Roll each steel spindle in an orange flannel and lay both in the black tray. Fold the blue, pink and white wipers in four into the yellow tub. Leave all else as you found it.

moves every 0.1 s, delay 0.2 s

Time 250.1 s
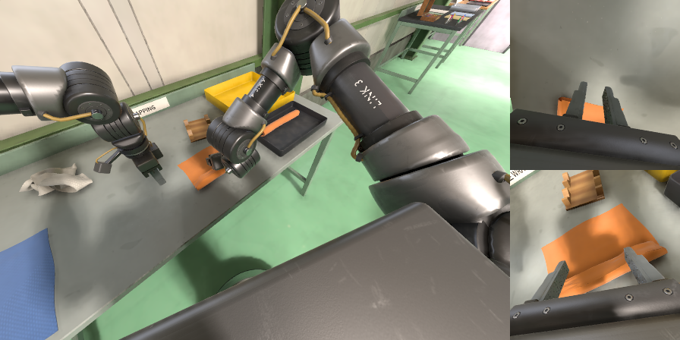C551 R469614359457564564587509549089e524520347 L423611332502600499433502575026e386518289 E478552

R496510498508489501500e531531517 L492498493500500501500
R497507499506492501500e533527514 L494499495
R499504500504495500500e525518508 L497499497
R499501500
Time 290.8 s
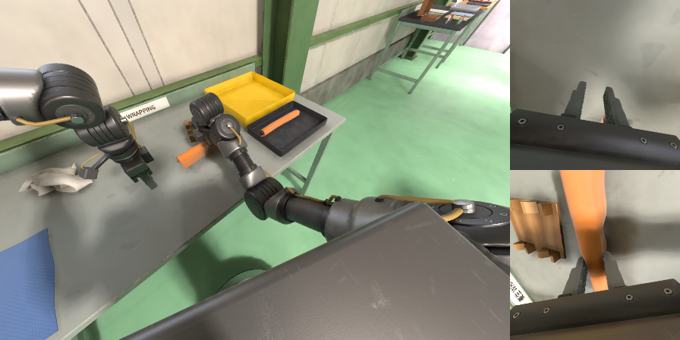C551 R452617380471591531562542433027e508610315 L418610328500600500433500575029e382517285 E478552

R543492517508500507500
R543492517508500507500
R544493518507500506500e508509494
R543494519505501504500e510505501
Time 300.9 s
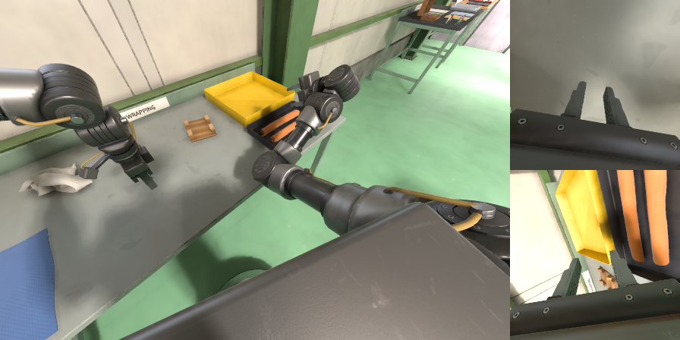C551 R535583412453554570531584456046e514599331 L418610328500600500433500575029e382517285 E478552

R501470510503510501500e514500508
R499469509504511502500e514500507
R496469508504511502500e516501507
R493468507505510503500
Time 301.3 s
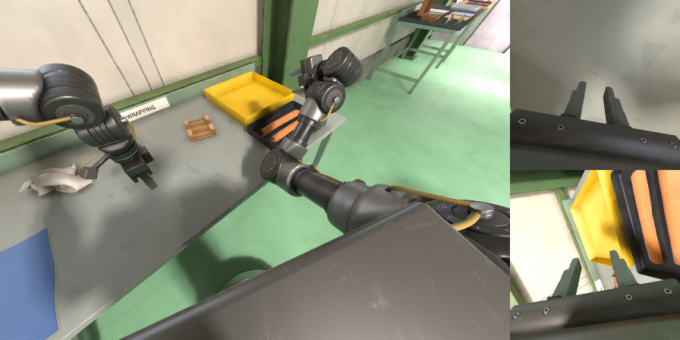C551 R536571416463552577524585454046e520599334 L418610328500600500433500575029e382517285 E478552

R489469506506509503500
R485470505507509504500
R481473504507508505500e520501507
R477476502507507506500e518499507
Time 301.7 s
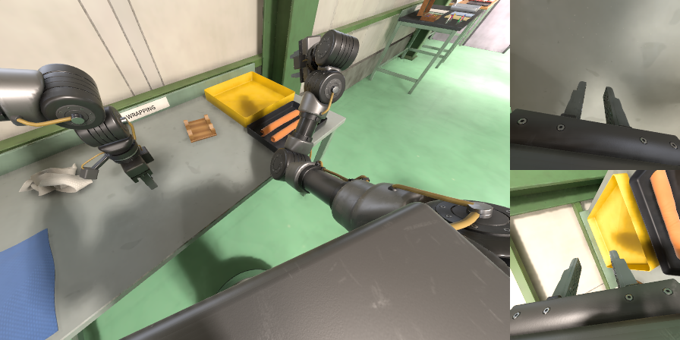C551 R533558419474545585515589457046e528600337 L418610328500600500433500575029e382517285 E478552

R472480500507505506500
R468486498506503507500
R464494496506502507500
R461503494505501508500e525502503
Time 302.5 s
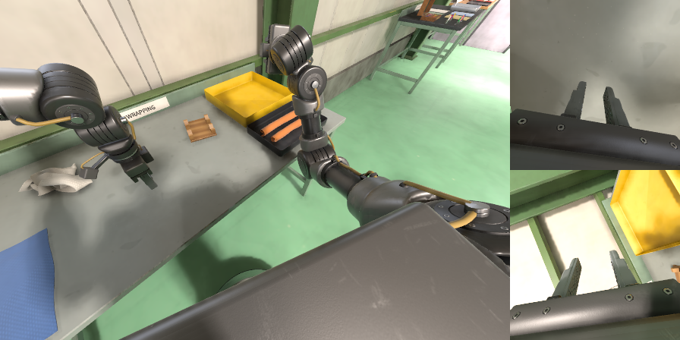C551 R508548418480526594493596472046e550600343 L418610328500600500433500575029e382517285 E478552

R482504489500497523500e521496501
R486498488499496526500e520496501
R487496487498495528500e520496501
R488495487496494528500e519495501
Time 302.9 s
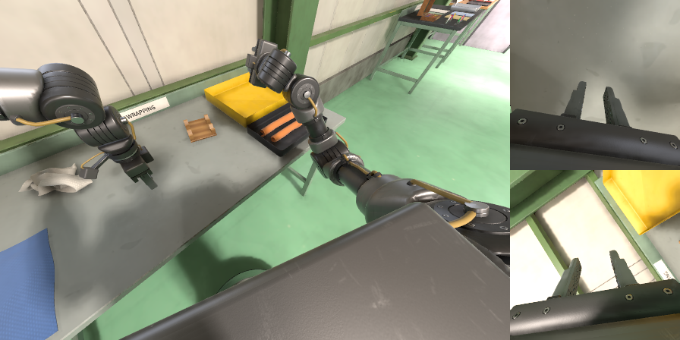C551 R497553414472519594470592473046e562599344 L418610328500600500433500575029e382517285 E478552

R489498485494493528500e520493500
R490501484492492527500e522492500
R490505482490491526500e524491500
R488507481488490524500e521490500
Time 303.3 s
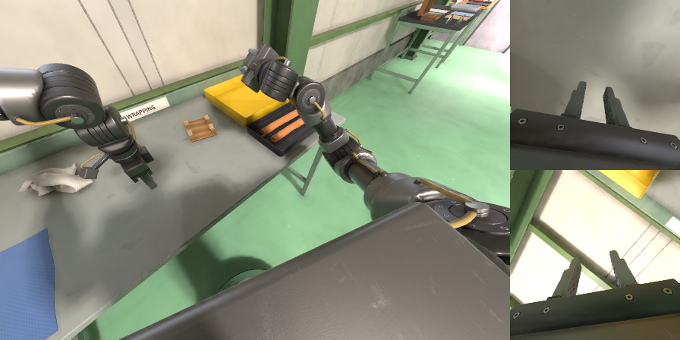C551 R492552409459509591439572465046e571596344 L418610328500600500433500575029e382517285 E478552

R482509477486488522500e520487502
R465511467485481517500e514479507
R441512452488472506500e501469515
R427514441494467494500e486460520
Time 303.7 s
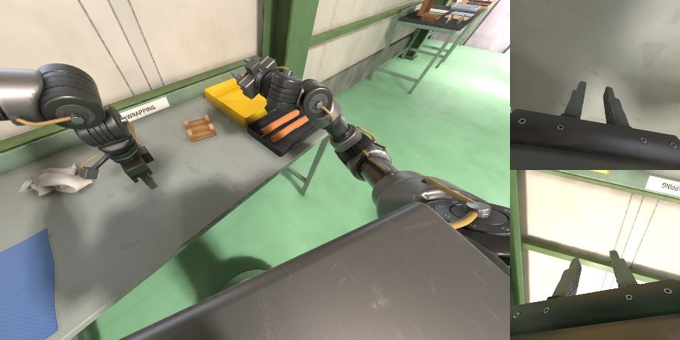C551 R487555400444507582426540446046e580592345 L418610328500600500433500575029e381517285 E478552

R429519436500466485500e478454521
R442525437502467480500e476452519
R459530443502471478500e477451516
R474534450501474476500e478449513
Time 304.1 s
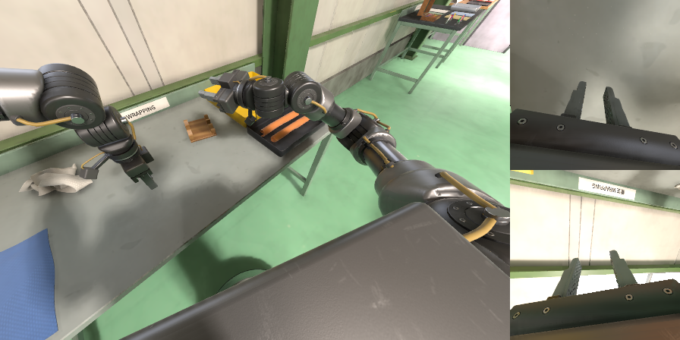C551 R460561378415517551457534416046e576578352 L418610328500600500433500575029e382517285 E478552

R489538458500477475500e480450508
R501538466499481474500e482450505
R512537474499485473500e484451503 Le500500500
R521534483499488473500e485453500
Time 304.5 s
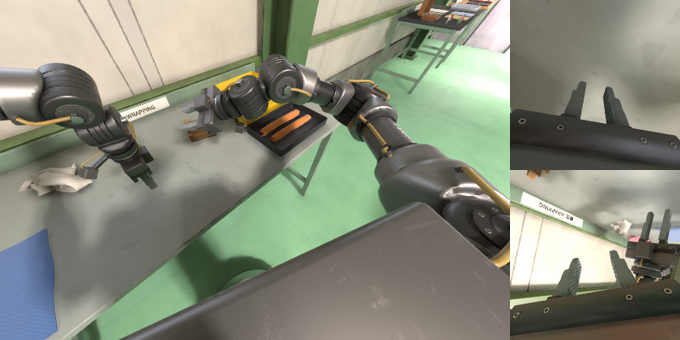C551 R448575357413546518503542409046e567558357 L418610328500600500433500575029e382517285 E478552

R528530491498491474500e487454497
R534525497498495475500e490456495
R538520502499498476500e492460494
R539514505499500478500e492462492
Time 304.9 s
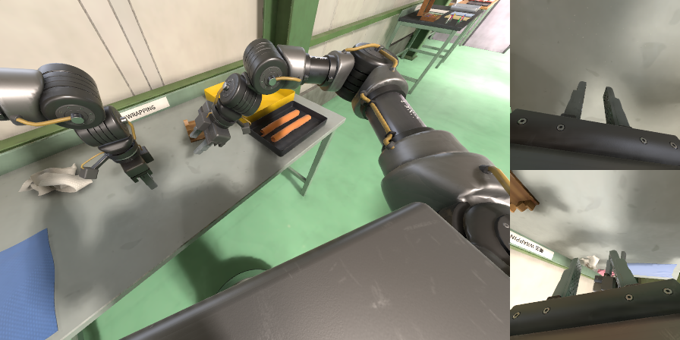C551 R455590349434575502534532412046e562539357 L418610328500600500433500575029e382517285 E478552

R540509507498502479500e492464491
R538504508498503480500e493468491
R538500509499504482500e494470490
R535498509499505484500e496473490
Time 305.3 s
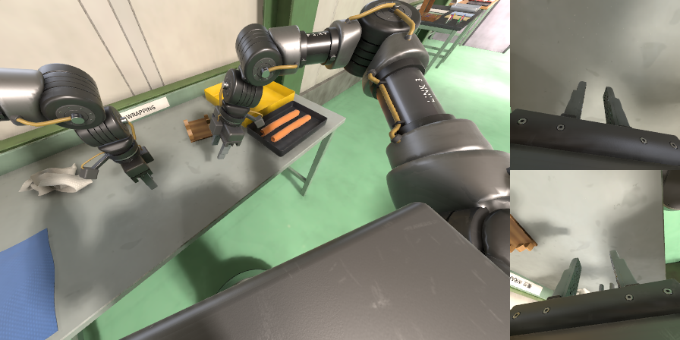C551 R472596350461592500542518411046e559523354 L418610328500600500433500575029e382517285 E478552

R533495509499506486500e496476490
R529494507500506488500e497480491
R525494506500505490500e497482492
R522494505499505491500e497485493
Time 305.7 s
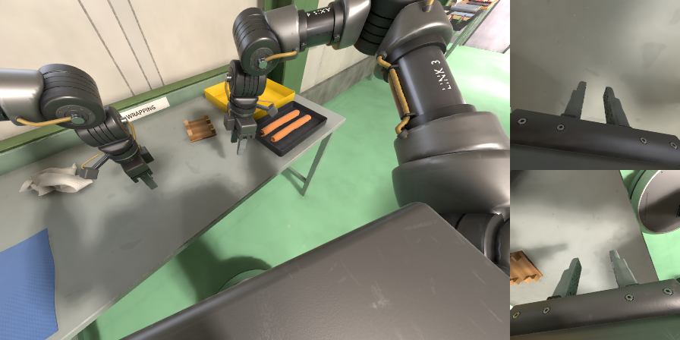C551 R487596354484599500539506408046e558512350 L418610328500600500433500575029e382517285 E478552

R518494504499504493500e498488494
R513495503500503495500e499491495
R509497502500502496500e499493496
R505498501500502498500
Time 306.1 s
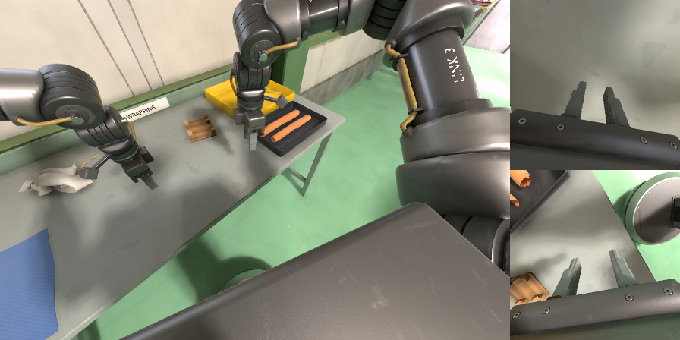C551 R496593356496600500532501405046e557505347 L418610328500600500433500575029e382517285 E478552

hold
hold
hold
hold
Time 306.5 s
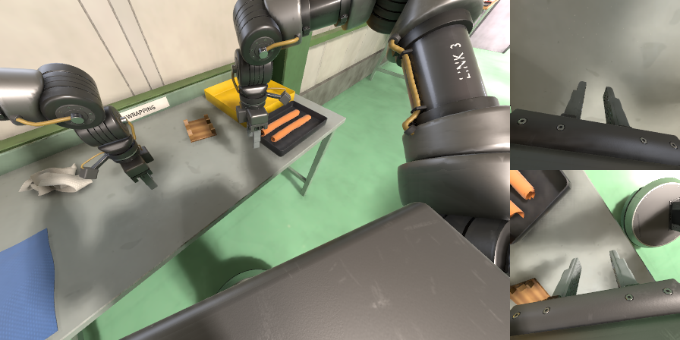C551 R499592357500600500530500405046e557503346 L418610328500600500433500575029e382517285 E478552

R500500500
R500501500
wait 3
B500500501
B502500505
B505500514
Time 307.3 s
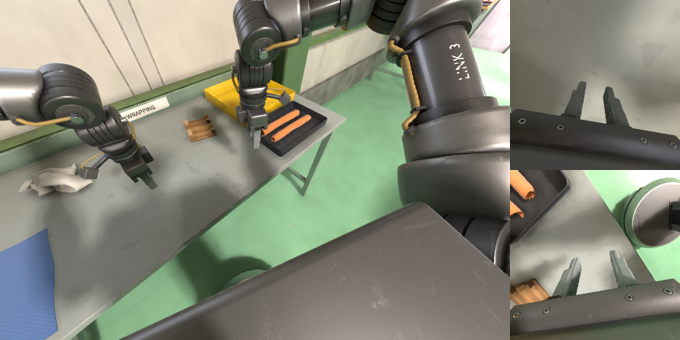C551 R499592357500600500530500405046e557504346 L418610328500600500433500575029e382517285 E478552

B508500525
L498501500 B511500535
R498500500 B514501543
R498500500 B516501550
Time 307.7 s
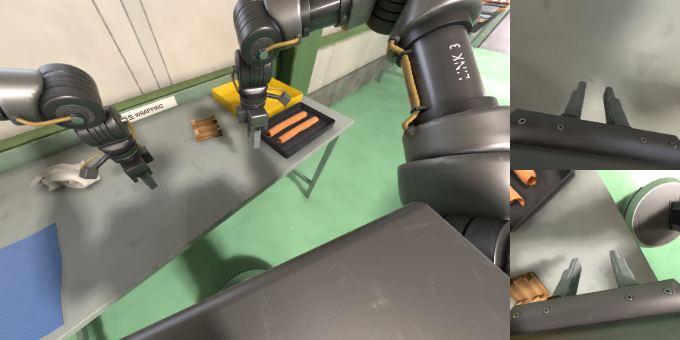C551 R499592357499600500530500405046e559504345 L418610328500600500433500575029e382517286 E478552

B519501557
R499500500 L499500499 B521501564
B523502571
B524502575
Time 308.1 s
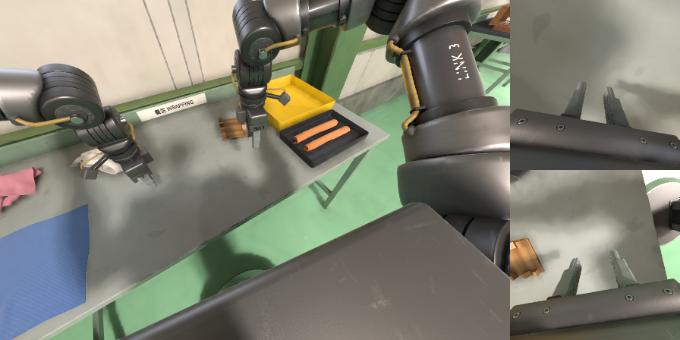C551 R498592357500600500530500405046e560504344 L418610328500600500433500575029e383517287 E478552

B526502578
B526502580
B526502581
B527502581
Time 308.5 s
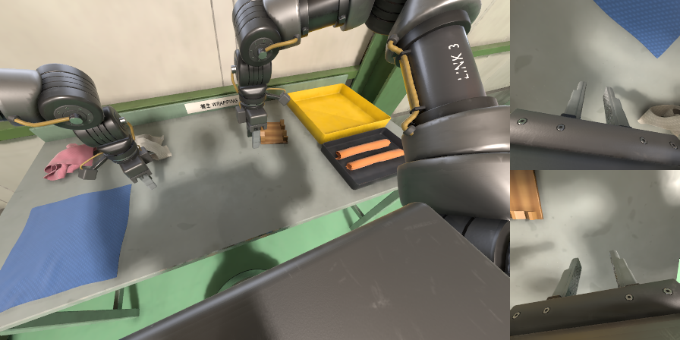C551 R498592357500600500530500405046e561504343 L418610328500600500433500575029e384517287 E478552

R499499499 B527502580
B526502579
B524502574
B523502570
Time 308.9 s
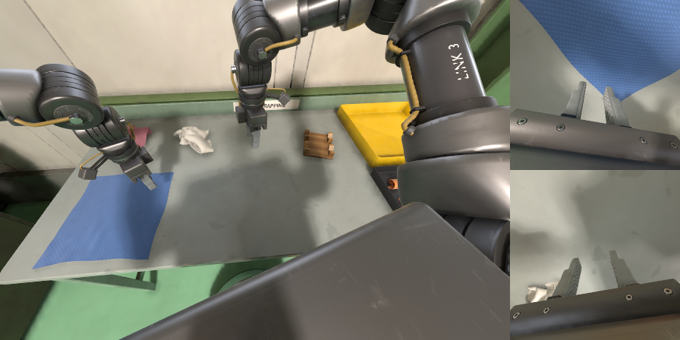C551 R498592357500600500530500405046e561504343 L418610328500600500433500575029e384517287 E478552

B521502563
B519502557
R501500500 B516501550
L501499500 B514501542
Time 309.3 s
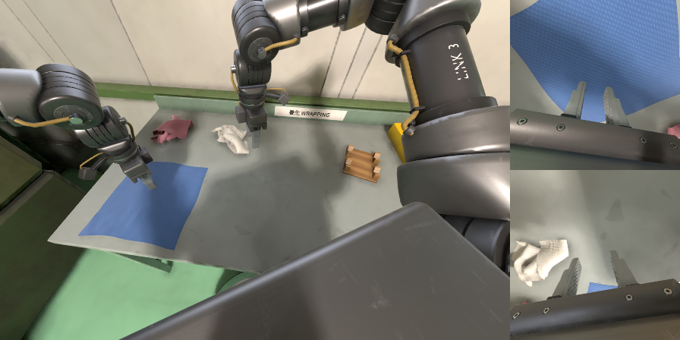C551 R498592357500600500530500405046e560504344 L418610328500600500433500575029e383517286 E478552

B511501533
R502499499 B508501525
B504501516
R502500499 L502499500
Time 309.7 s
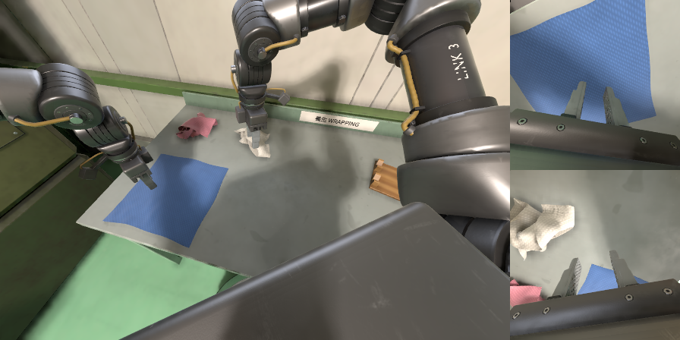C551 R498592357500600500530500405046e558504345 L418610328500600500433500575029e382517285 E478552

R502500499
hold
hold
hold
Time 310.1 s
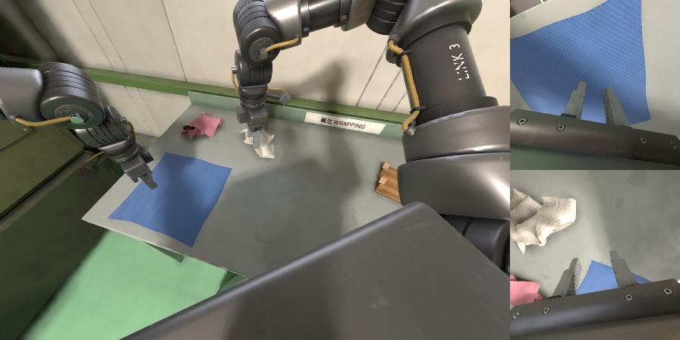C551 R499592357500600500530500405046e557504346 L418610328500600500433500575029e381517285 E478552

E503501
E521506
E549514
E574521
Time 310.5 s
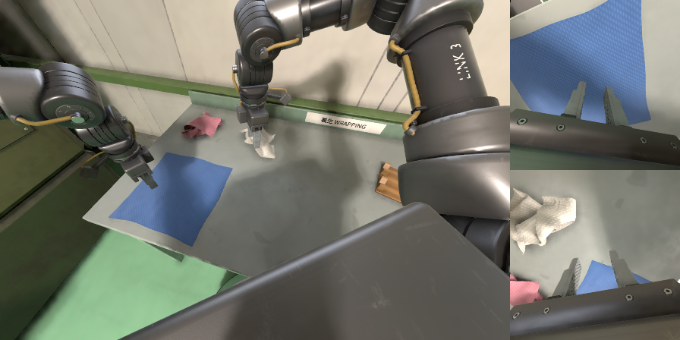C552 R500592357500600500529500404046e558504346 L419610329500600500434500575029e382517286 E479552

E581523
E564518
hold
hold
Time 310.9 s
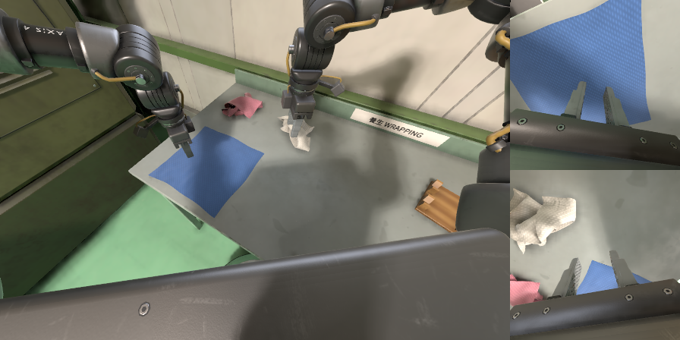C556 R534591353500600500501500400046e587502326 L449609349500600500458500591029e401516318 E495557

hold
hold
hold
hold
R499500499 L500500500500501500503
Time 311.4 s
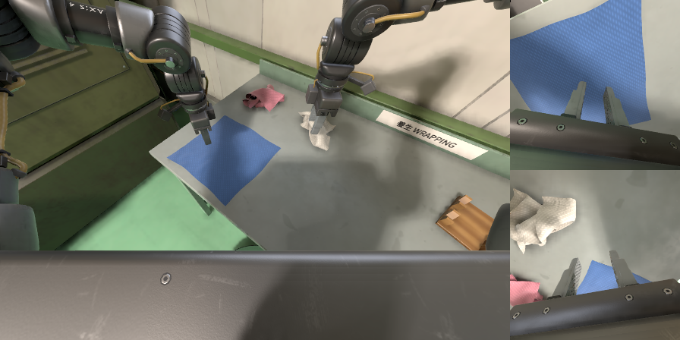C558 R544591350500600500492500400046e595502319 L459608353500600500466500594029e409515327 E500558

R493503498500502500500 L499501502500504500500
R485507496500505500500 L498502505500508500500
R477511493500508500500 L496503508500512500500
R471513492500510500500 L495504509500516500500
R469515491500511500500 L495504510500518500500
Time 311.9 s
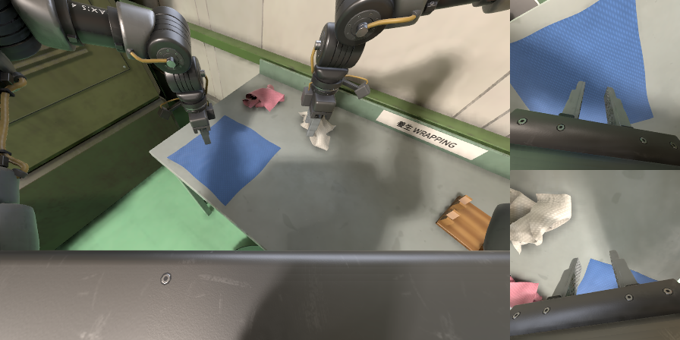C558 R540593349500600500488500401046e592503320 L458609355500600500474500596032e409515327 E500558

R468515491500511500500 L495504510500518500504
R469515490500511500500 L495504511500517500500
R469514490500511500500e473507508 L495504510500517500500
R469515490500511500500 L495505510500518500500
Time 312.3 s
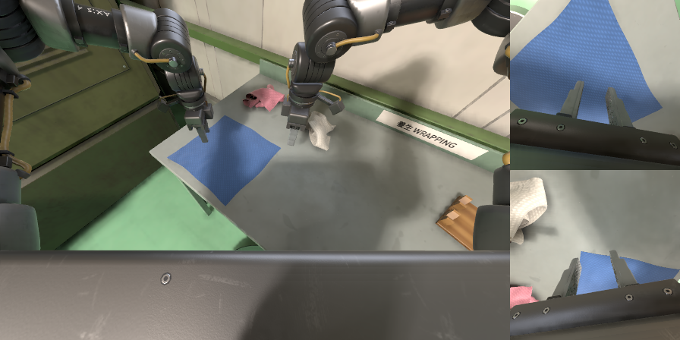C558 R527599345500600500472500404046e583508325 L456611359500600500499500600036e409516327 E500558

R469515491500511500500 L495504510501518500504
R468515491500511500500 L495504511501517500500
R468514491500511500500 L495504511500517500500e506498501
R469515490500511500500 L495505510500518500500
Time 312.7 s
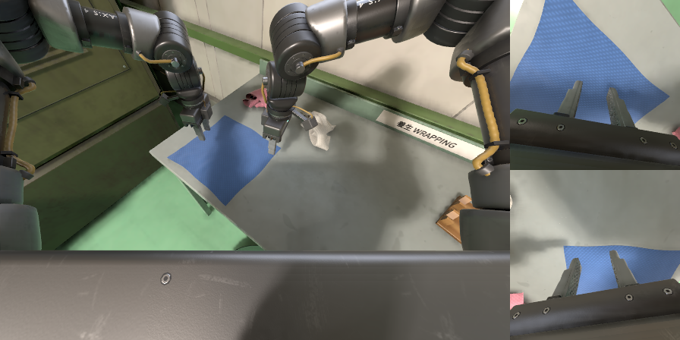C558 R514605342500600500457500410046e571512329 L454613363500600500524500597040e411517328 E500558

R470515491500511501497 L495504510500518500503
R471517491500510501500 L495505510500517500500e502507503
R474520492500509500500 L496507510500516500500e501511504
R482525495501506500500 L496515508501513500500e500515505
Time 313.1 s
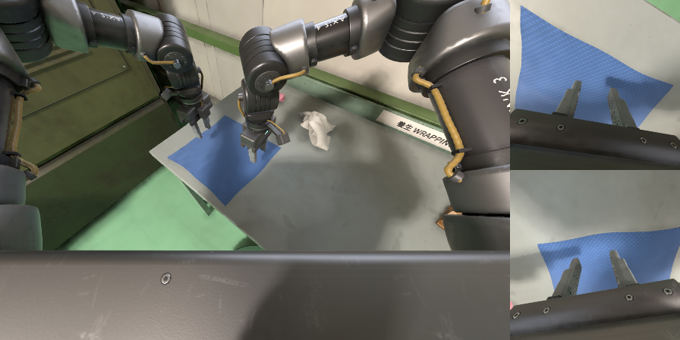C558 R501612338500600500443500418046e559518331 L452614368500600500548500588043e413517328 E500558

R491526497 L497522506501509500500e500520506
R497522499500501500500 L499523503500505500500e498523506
R500516500 L500517501e498518504
R500509500 L500509500
